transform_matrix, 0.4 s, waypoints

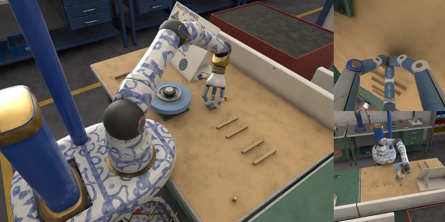R 517 129 26, -38 -33 -87, 90 -33 -27, 8, tips 0 -13 147, 7 4 145, -12 7 147. Base. Camera -72 -432 759, 38 61 -70, 85 -53 0
matrix: 0.200 0.904 -0.377 0.517 0.884 -0.332 -0.329 0.129 -0.423 -0.268 -0.866 0.026; gripper: 0.008; thumb: 0.000 -0.013 0.147; index: 0.007 0.004 0.145; middle: -0.012 0.007 0.147
base: 0.000 0.000 0.000

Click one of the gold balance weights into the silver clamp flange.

matrix: 0.200 0.904 -0.378 0.518 0.884 -0.332 -0.329 0.129 -0.423 -0.268 -0.866 0.023; thumb: 0.000 -0.012 0.146; index: 0.010 0.006 0.146; middle: -0.011 0.005 0.146
